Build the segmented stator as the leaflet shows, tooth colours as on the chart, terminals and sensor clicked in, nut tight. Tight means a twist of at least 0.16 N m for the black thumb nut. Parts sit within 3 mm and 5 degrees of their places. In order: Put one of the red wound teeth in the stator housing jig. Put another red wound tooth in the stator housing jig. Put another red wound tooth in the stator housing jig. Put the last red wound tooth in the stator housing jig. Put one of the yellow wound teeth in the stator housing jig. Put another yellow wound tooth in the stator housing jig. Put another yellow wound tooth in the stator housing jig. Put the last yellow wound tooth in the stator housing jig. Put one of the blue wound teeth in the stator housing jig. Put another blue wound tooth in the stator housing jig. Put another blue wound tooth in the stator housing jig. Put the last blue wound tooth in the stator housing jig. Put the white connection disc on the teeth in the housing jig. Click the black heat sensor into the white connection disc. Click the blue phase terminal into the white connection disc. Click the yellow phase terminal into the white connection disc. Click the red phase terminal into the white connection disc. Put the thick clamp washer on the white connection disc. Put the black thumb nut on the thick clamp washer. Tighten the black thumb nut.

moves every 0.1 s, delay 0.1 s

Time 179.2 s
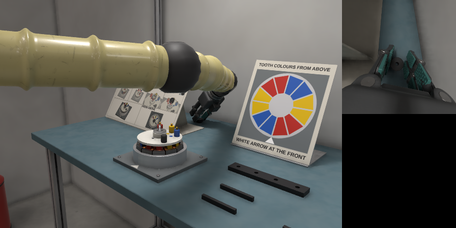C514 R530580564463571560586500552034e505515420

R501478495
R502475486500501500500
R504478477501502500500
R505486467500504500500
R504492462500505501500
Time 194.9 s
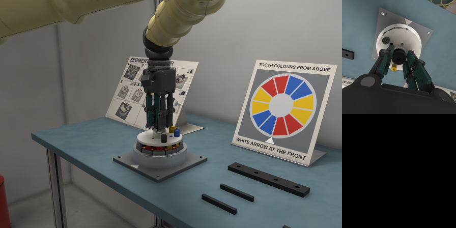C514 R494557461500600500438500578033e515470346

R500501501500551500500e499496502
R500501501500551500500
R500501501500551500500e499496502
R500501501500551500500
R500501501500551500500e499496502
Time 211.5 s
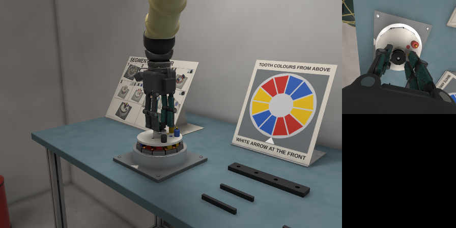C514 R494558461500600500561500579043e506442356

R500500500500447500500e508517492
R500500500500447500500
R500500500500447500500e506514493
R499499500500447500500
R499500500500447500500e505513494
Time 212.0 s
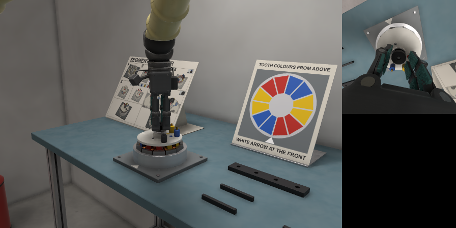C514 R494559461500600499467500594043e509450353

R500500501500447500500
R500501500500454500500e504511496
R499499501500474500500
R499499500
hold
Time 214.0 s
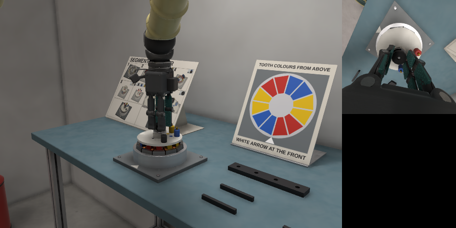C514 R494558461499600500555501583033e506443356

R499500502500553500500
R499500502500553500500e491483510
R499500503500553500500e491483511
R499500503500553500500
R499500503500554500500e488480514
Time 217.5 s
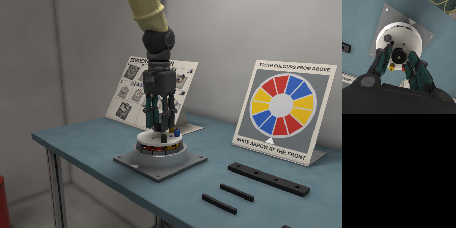C514 R494559461500600500412500548043e451400412

R500501499500448500500e529505470
R500501499500445500500
R500500500500444500500e531509467
R500499501500445500500
R500499501500445500500e532514467
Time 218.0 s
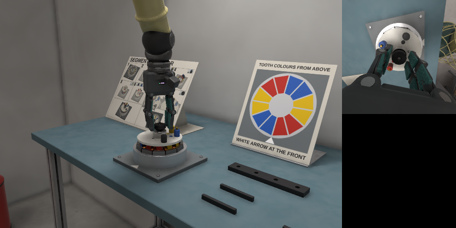C514 R494559461500600500413500450043e467404396

R500500500500445500500
R500500499500445500500e532519467
R499500500500445500500
R500500500500445500500e530524469
R500501500500445500500
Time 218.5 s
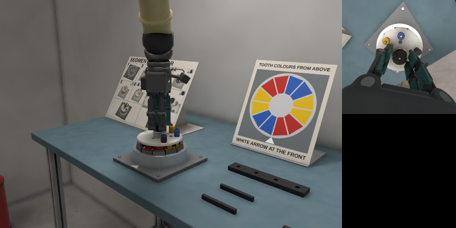C514 R494559461500600500500500400043e484414379

R500501500500445501500e526526473
R499500500500445500500e524526475
R499500500500445500500
R500499500500445500500e519525480
R500500501500445500500
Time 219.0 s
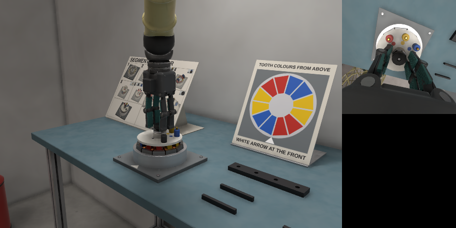C514 R494559461500600500586500449043e496427366

R500500500500445500500e516524484
R499500500500445500500
R499500500500446500500e513521487
R499500500500447500500
R499501500500447500500e510519490
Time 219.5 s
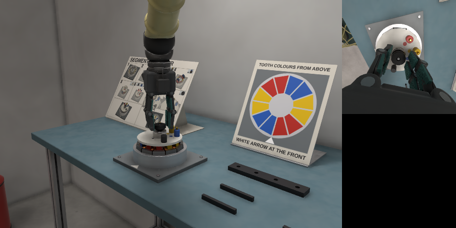C514 R494559461500600499588501547043e504439359

R500500500500447500500
R500500500500447500500e508517491
R500500501500448500500
R499500500500448500500e507515493
R499499501500447500500
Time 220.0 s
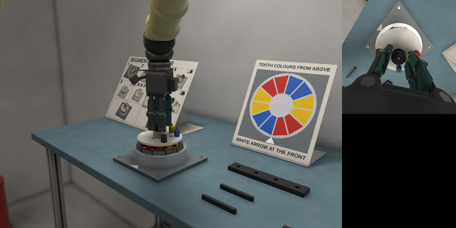C514 R494559461500600499508501600043e508447354

R499500500500447500500e506514493
R499500500500447500500
R500500500500447500500e505513494
R500500500500452500500
R500500500500472501500
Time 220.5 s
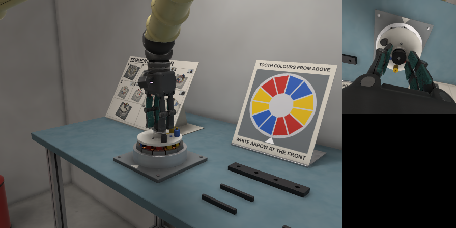C514 R494559461500600500422500563043e511454352

R499500500
R499500501500499500500
hold
R500500500500500500460
R500500500500500500460
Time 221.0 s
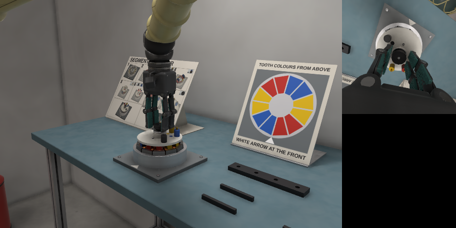C514 R494559461500600499417500556042e511454352

R499500500500500500460
R499500500500500500466
R499500500500505500500
R499500500500524500500e499497501
R499500500500542500500
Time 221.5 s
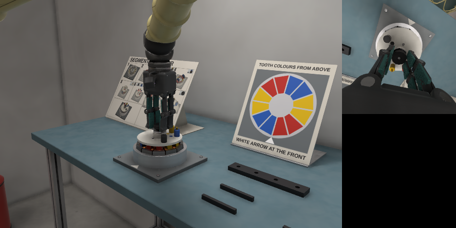C514 R494559461500600500427500568033e511453352

R499500500500550500500e496490504
R499500500500552500500
R499500501500552500500e495489505
R498500501500552500500
R498500501500552500500e494486507
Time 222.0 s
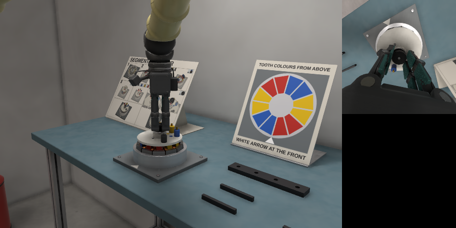C514 R494559461500600500513500599033e508447354

R498500501500553500500e494486507
R498500502500553500500
R499500502500553500500e492485510
R499500502500554500500
R499500503500554500500e491483511
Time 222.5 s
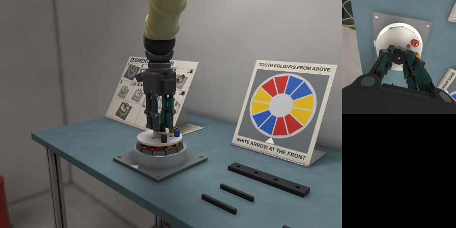C514 R494559460500600500590500543033e503439358

R499500503500554500500
R499500503500554500500e488481514
R500500503500554500500
R500500503500555500500e486479516
R500500503500556500500
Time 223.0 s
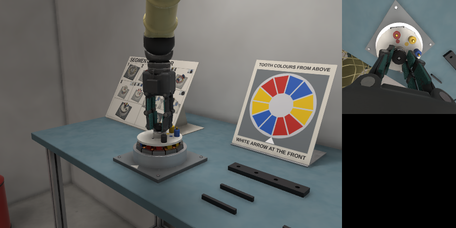C514 R494559460499600499584500446033e497428366

R500500503500557500500e481476521
R501500503500557499500e478475523
R501500503500556499500
R501500503500556499500e473474529
R501500502500557499500
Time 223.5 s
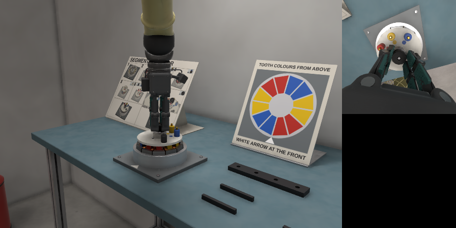C514 R493559461499600500494499400033e485415378

R501500502500557499500e470476533
R501500502499557499500
R501500501499556499500e468481535
R501499501499556499500
R501499501499553500500e469487533
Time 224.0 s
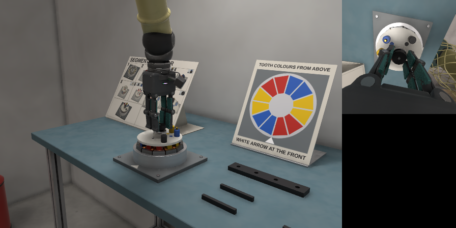C514 R494559461499600500409499457033e468404395

R501499501499540500500
R500499501499528500500
R500499500500522500500e475494526
R500499500500521500500e470494531
R500499500499521499500e470496531
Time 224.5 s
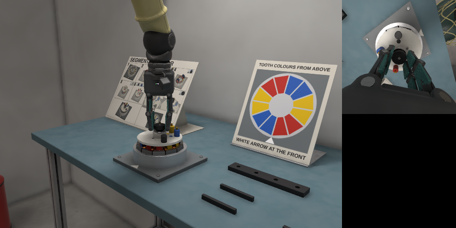C514 R494559461499600500401499514033e455400409

R500499500499521499500e471498531
R500499500499522500500e470499532
R500499500499521499500e471501531
R499499500499515499500e478502523
R499499500500510500500e484502516
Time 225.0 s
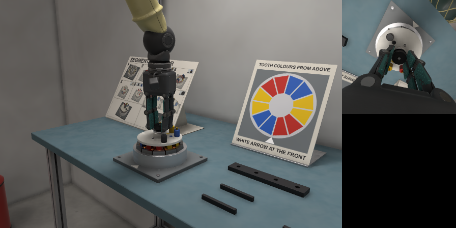C514 R494559461500600500412500548033e442400422

R500500500500499500500e501500499
hold
hold
hold
hold
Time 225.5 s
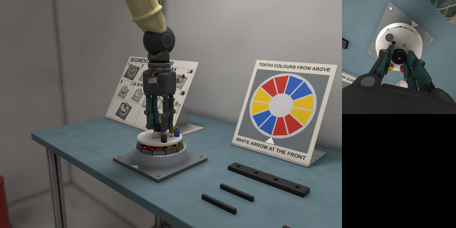C514 R494559461500600500412500548033e442400422

R500500500500499500517
hold
hold
hold
R499499500
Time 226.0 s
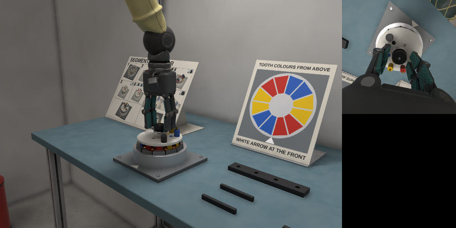C514 R494559461500600500412500547051e442400422

R499491500e492496500
R499481500e482491500
R497473498e478487496
R495469495e477484489
R491466490
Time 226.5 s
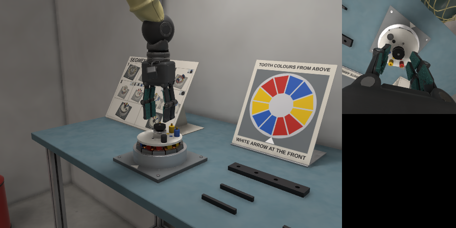C514 R493549460500600500412500547051e433395420

R486463486
R484465485
R486471487
R490482490
R494491493
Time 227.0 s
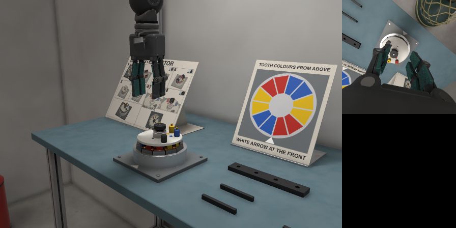C514 R486533453500600500412500547051e419385409

R496497496
R498499499
hold
hold
hold
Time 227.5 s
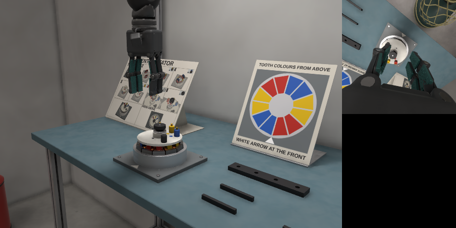C514 R485532452500600500412500547051e418384409

hold
R499499500500500500540
R500500500500500500540
R500500500500500500540
R500500500500500500536
hold
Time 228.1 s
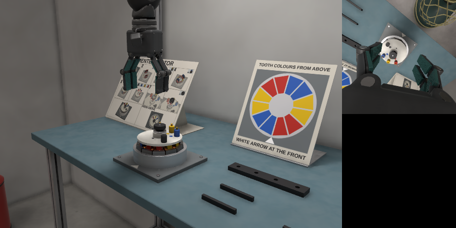C514 R485532452500600500412500547097e418384409

hold
hold
hold
hold
hold
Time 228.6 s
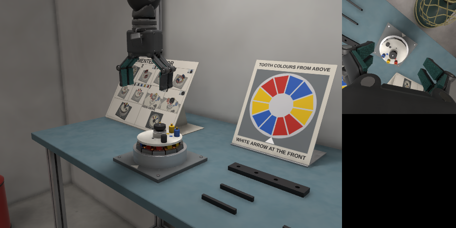C514 R485532452500600500412500547112e418384409

hold
hold
hold
hold
hold
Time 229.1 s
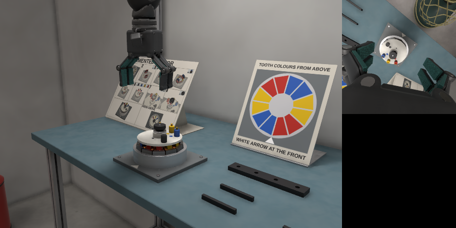C514 R485532452500600500412500547112e418384409

done
